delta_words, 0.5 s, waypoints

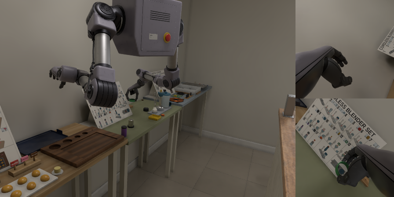R -98 459 1683, 0 100 0, -97 0 22, 42, tips 15 17 124, 23 74 125, 5 75 125, -12 43 55, -28 40 51. L -463 248 1182, -43 74 51, 32 66 -68, 40, tips 15 -19 124, 23 -74 125, 5 -75 125, -13 -75 122, -34 -75 109. Base. Camera 1393, 1 26 97, 100 -6 0

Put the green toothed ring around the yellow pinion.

R right 26 up 29 away 138 cw 12 close 14t502523495i499489498m500489497r500500500l500500500 L right 0 close 1t500500500i500500500m500501500r500500500l500500500 B500500500
